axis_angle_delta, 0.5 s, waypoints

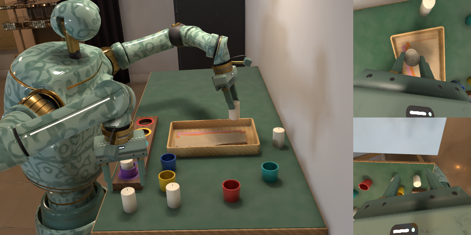R 429 -385 967, -1 -1 -100, -91 -42 1, 64. L 628 152 931, 26 -5 -96, -23 -97 -1, 37. Base. Camera 743 -1031 1467, -24 87 -44, 97 23 -8

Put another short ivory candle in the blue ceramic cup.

right position: 0.0 0.0 0.0
left position: -12.3 -15.2 -0.1; rotation: 0.00 0.05 -1.00 15.3; gripper: 3.1
base: 0.0 0.0 0.0
